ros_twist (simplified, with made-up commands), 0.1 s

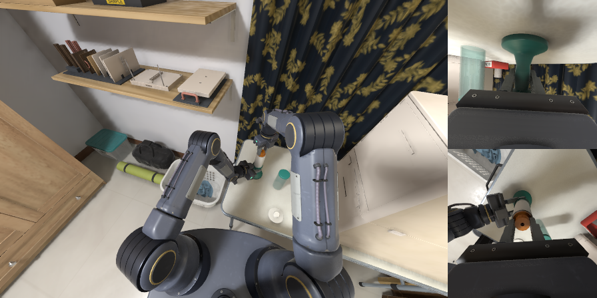R 570 -128 225, 0 0 -100, 55 -83 0, 31. L 572 -130 62, 54 -71 -45, 80 60 0, 31. Base. Camera 49 10 842, 64 8 -77, 13 -99 0

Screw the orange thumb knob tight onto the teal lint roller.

right_twist: {linear: {x: 0.000, y: 0.001, z: 0.000}, angular: {x: -0.06, y: -0.01, z: -0.35}}
right_gripper: {position: 0.000}
left_twist: {linear: {x: 0.000, y: 0.000, z: 0.000}, angular: {x: 0.00, y: 0.00, z: 0.00}}
left_gripper: {position: 0.000}
cmd_vel: {linear: {x: 0.000, y: 0.000}, angular: {z: 0.00}}
